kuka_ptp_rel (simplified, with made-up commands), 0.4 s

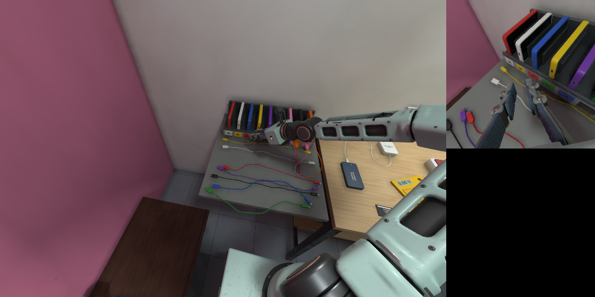R joints 47 57 59 116 -64 3 -6, 591 153 122, 46 58 -67, 80 -60 3, 21. Torso joints 323. Base. Camera -5 155 696, 63 16 -76, 24 -97 0

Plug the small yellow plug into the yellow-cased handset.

PTP_REL {A1 -8.63, A2 16.94, A3 12.07, A4 -15.75, A5 3.51, A6 21.33, A7 -16.90}
